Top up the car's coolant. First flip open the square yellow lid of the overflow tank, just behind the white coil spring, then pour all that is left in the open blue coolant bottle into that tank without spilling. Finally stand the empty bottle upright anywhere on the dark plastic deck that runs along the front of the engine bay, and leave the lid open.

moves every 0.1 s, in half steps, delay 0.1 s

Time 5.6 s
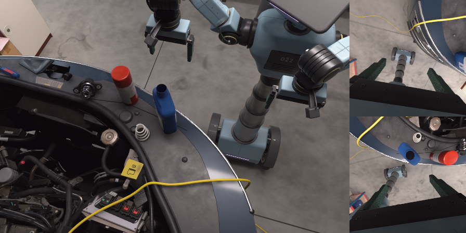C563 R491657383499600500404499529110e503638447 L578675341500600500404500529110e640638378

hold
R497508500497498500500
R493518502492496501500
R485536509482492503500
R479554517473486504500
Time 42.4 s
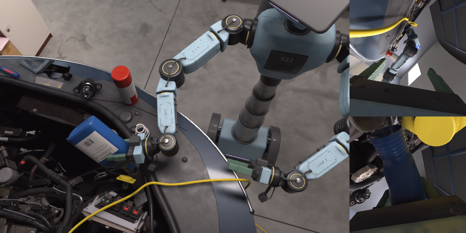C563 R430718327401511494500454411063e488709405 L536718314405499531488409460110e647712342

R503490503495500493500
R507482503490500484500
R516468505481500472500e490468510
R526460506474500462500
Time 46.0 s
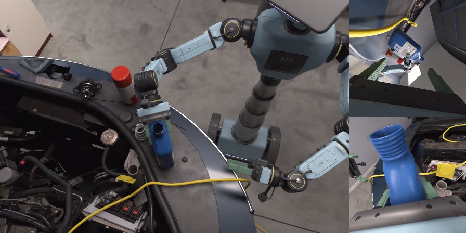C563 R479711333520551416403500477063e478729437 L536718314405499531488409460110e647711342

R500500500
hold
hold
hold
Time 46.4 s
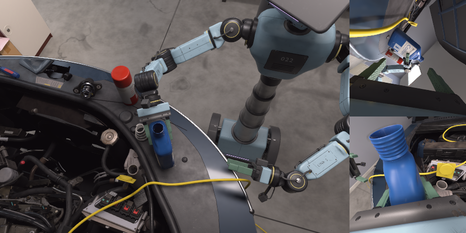C563 R479711333520551416403500477063e478729436 L536718314405499531488409460110e647711342

hold
hold
R500500500500500500529
hold
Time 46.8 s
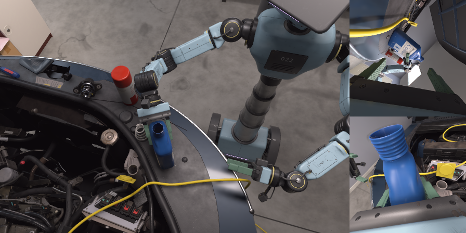C563 R479711333520551416403500477063e478729436 L536718314405499531488409460110e647711342

R500500500
hold
hold
hold
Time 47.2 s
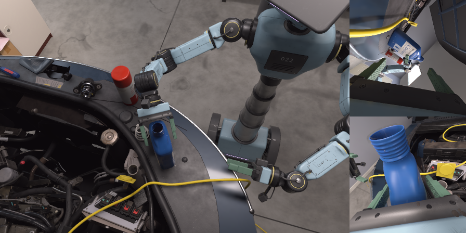C563 R479711333520551416403500477092e478729436 L536718314405499531488409460110e647711342

R497490513
R492478529
R487462551
R485450567
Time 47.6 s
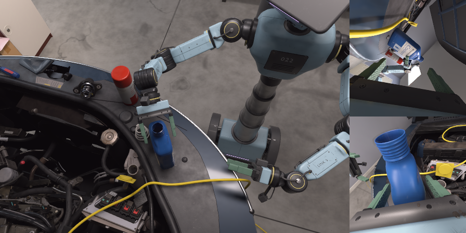C563 R478708337520551416403500477092e476727441 L536718314405499531488409460110e647711342

R485450567
R486454558
R490468541
R493480525
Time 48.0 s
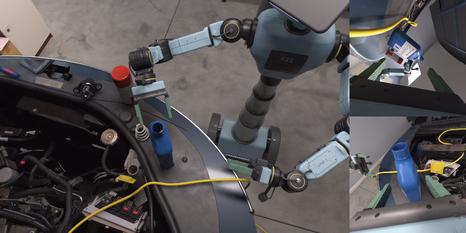C563 R475699349520551416403500477092e474723447 L536718315405499531488409460110e647711342

R496490512
hold
R500500500
hold
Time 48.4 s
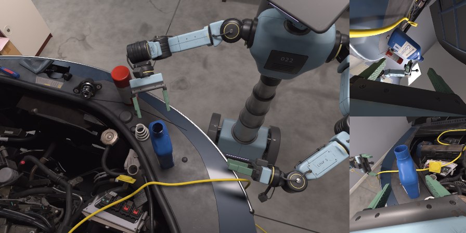C563 R474696353520551416403500477092e474721450 L536718314405499531488409460110e647711342

hold
hold
hold
hold
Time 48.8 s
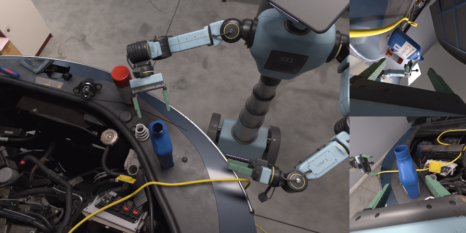C563 R474696353520551416403500477092e474721450 L536718314405499531488409460110e647711342

hold
hold
hold
hold
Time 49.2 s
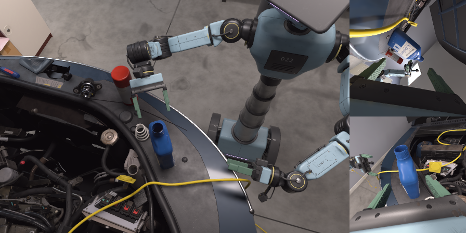C563 R474696352520551416403500477092e474721450 L536718314405499531488409460110e647711342

hold
hold
hold
hold
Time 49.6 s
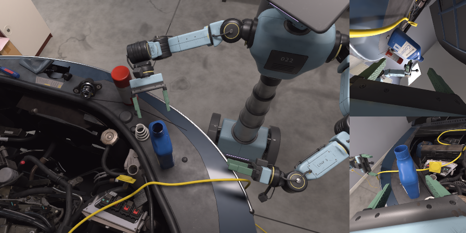C563 R474696352520551416403500477092e474721450 L536718314405499531488409460110e647711342

hold
hold
hold
hold
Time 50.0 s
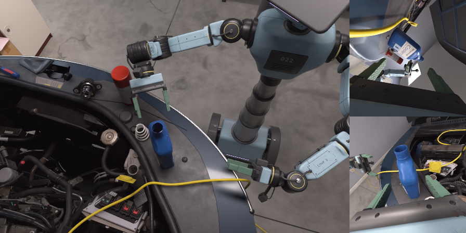C563 R474696352520551416403500477092e474721450 L536718314405499531488409460110e647711342

done
